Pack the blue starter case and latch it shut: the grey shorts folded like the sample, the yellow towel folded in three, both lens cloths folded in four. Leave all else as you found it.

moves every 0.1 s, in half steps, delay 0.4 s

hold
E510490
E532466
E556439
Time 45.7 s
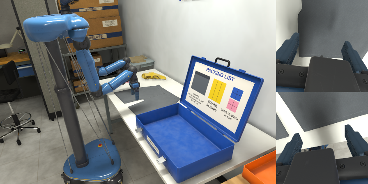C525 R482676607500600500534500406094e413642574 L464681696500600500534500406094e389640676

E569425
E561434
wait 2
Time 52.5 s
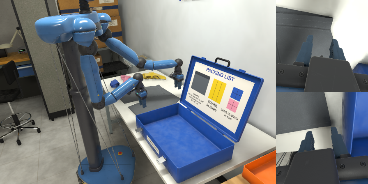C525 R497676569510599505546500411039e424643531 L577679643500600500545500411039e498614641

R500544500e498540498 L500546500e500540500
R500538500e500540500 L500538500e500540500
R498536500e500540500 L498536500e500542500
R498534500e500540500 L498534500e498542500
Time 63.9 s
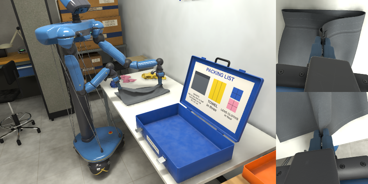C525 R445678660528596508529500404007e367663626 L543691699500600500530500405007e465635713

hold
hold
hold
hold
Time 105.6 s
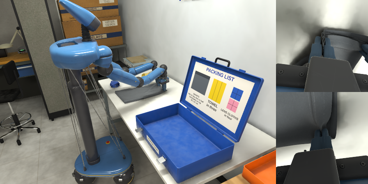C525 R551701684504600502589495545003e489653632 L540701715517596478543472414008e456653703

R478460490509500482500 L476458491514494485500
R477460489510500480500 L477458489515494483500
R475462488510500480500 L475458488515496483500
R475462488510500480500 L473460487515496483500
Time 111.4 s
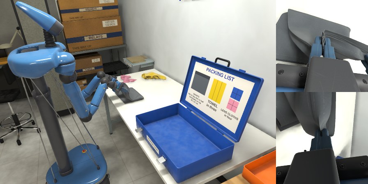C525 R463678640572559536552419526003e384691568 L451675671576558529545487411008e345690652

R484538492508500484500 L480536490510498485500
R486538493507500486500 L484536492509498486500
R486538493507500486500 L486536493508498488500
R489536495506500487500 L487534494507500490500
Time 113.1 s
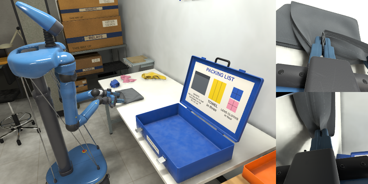C525 R453699635585530543527405514003e366691540 L440696665586531540545491411007e312691654

R485500486 L479504497
R483500485500500500511 L475500497499500502503
R478500481 L471500495
R476500477499500502511 L470500494
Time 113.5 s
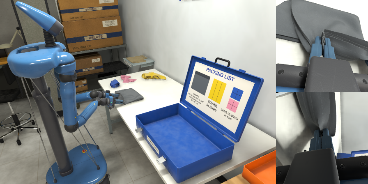C525 R450700633585529543526404513013e365690536 L437698664586529541545491411021e308691655

R478500476498500504500 L469498496499500502500
R484500477498500504500 L471498500498500504500
R487498476498500504500 L471498504497500505500
R489498472498500504500 L472496507
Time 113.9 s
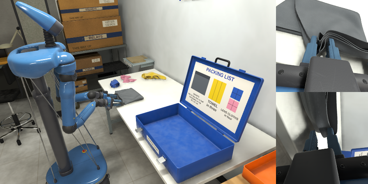C525 R445700629585530543527405513025e364688530 L431699663586530541545491411024e303689657

R492496470497500505500 L474494512498502504500
R495496469497500505500 L474494516497502505500
R499496471 L475492519498500504500
R500494473499500502500 L479492516498500504500
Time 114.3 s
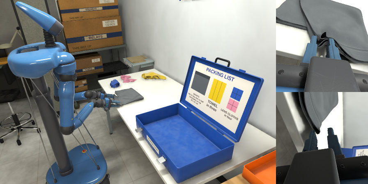C525 R442699623584533543530406515025e361686525 L424698663585533540545491411024e297687659

R500496482498500504500 L487494514
R501498489 L491498509
R503500495 L496498503
hold
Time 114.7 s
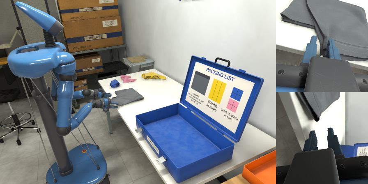C525 R442698617583536542532407516025e357684521 L419696667585537539545491411024e291685658

hold
hold
R500496500 L500498500
R500490500e503492499 L500490500e502492501
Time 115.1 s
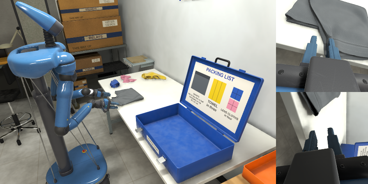C525 R442698615583537542533407516025e356684520 L418696668584537539545491411024e290685657

R500482500e503482499 L500482500e502482501
R500474500e501472498 L500474500e502472501
R500466500e500464500 L500466500e502464501
R500456500e500460500 L500456500e502460501
R500450500e502460501 L500450500e503460499
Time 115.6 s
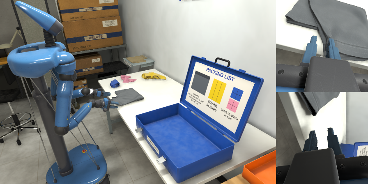C525 R442696615583537542533407516025e356682520 L418694668584537539545491411024e290683657

R500452500e502460501 L500452500e503460499
R500456500e502460501 L499456502e502460501
R500458500e500460500 L499458502e502460501
R500462500e501460498 L500462500e502460501
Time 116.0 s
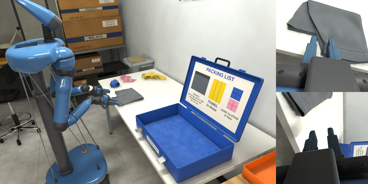C525 R442688615583537542533407517025e356676520 L418686668584537539545491411024e290677657

R500462500e501460498 L500462500e502460501
R500460500e501460498 L500458500e502460501
R500460500e500460500 L500460500e502460501
R500458500e500460500 L500460500e502460501
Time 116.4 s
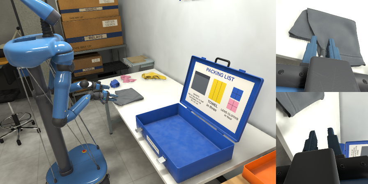C525 R442677615583537542533407516025e356664521 L418675668584537539545491411024e290666657

R500460500e501460498 L500460500e502460501
R500462500e501460498 L500462500e500460500
R500460500e501460498 L500460500e502460501
R500460500e501460498 L500460500e500460500
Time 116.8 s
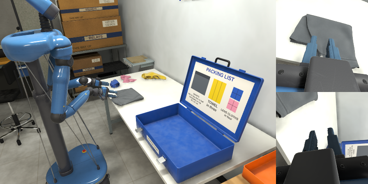C525 R442669615583537542533407516025e356658521 L418667668584537539545491411024e290659657

R500460500e500460500 L500460500e502460501
R500460500e500460500 L500458500e502460501
R500458500e500460500 L500458500e502460501
R500460500e501460498 L500460500e500460500
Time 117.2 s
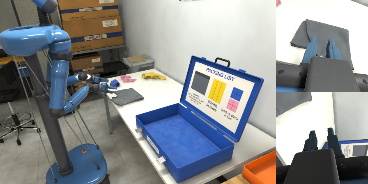C525 R442660615583537542533407516025e356649521 L418658668584537539545491411024e290650657

R500462500e501460498 L500462500e500460500
R500462500e501460498 L500462500e500460500
R500460500e501460498 L500462500e500460500
R500458500e500460500 L500460500e500460500
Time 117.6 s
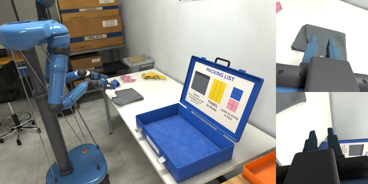C525 R442650615583537542533407516025e356638521 L418648668584537539545491411024e290639657

R500460500e500460500 L497460501e500460500
R500464500e501460498 L498462499e500460500
R500470500e501460498 L500470500e500460500
R500478500e501468498 L500478500e500468500
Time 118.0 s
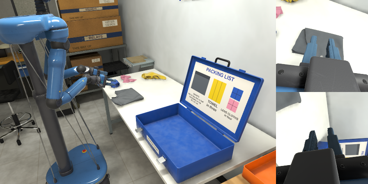C525 R442642615583537542533407516025e356629521 L418640668584537539545491411024e290630657

R500488500e501482498 L500488500e500482500
hold
hold
hold
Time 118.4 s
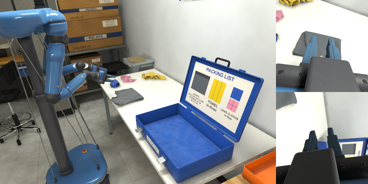C525 R442635615583537542533407516025e356621520 L418633668584537539545491411024e290622657

hold
B501500500
B505501500
B511502500
B517503500
B523503500
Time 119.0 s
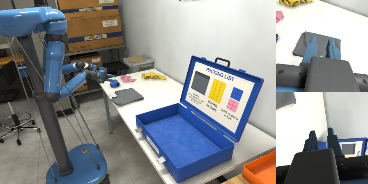C525 R442635615583537542533407516025e356620520 L418632668584537539545491411024e290621657

B528504500
B533505500
B537506500
B539506500
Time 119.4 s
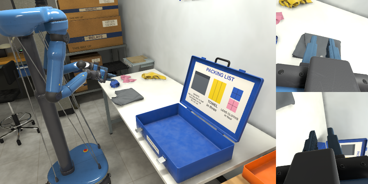C525 R446634618583537542533407516025e362620525 L422632671584537539545491411024e296621661

B540506500
B542506500
B543506500
B542506500
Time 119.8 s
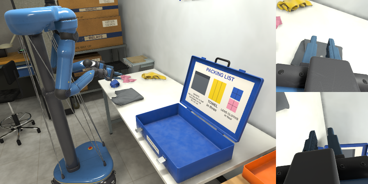C525 R459635627583537542533407516025e375620534 L435632680584537539545491411024e309621670

B540506500
B538506500
B534505500
R496498498 B530505500
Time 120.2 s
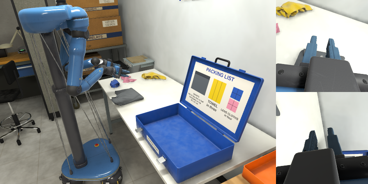C525 R475635638583537542533407516025e390620545 L451632691584537539545491411024e325621681

B525504500
B520503500
B514502500
B508501500
